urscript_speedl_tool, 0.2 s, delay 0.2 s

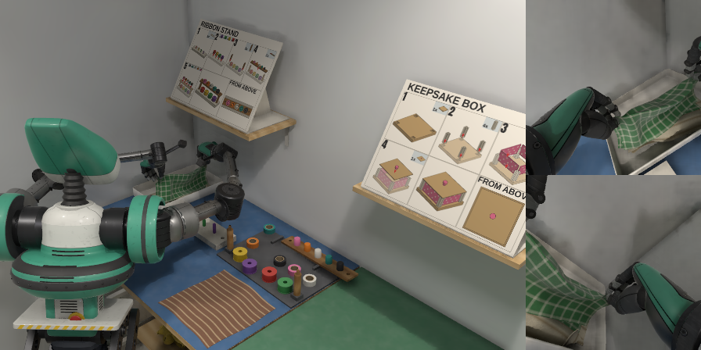R -231 1052 2072, -19 87 46, -56 -48 68, 0, tips 16 42 123, 22 53 126, 4 52 125, -13 47 122, -28 49 110. L -380 1045 1941, 10 96 26, 58 15 -80, 0, tips 15 -45 122, 23 -57 126, 3 -55 125, -13 -50 122, -28 -52 109. Base. Camera 1165, 0 47 88, 100 -1 0

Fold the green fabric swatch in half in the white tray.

speedl(in_tool([0.008, 0.019, 0.052, 0.04, 0.05, 0.06]), a=5) # right
rq_move(255) # right
set_thumb([0.000, 0.000, 0.000]) # right
set_index([0.000, 0.000, 0.000]) # right
set_middle([0.000, 0.000, 0.000]) # right
set_ring([0.000, 0.000, 0.000]) # right
set_little([0.000, 0.000, 0.000]) # right
speedl(in_tool([-0.011, -0.033, 0.040, 0.01, -0.03, 0.00]), a=5) # left
rq_move(255) # left
set_thumb([0.000, 0.000, 0.000]) # left
set_index([0.000, 0.000, 0.000]) # left
set_middle([0.000, 0.000, 0.000]) # left
set_ring([0.000, 0.000, 0.000]) # left
set_little([0.000, 0.000, 0.000]) # left
set_base([0.000, 0.000, 0.00])
